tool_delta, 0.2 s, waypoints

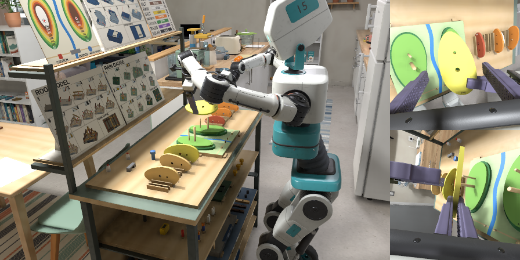R 63 508 1577, -54 50 -68, 19 86 48, 9. L 2 487 1545, 18 87 46, 32 -50 81, 114. Base. Camera 1574, -1 38 93, 100 4 0

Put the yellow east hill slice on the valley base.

R499497504501500500491 L500500500501500500500 B500500500
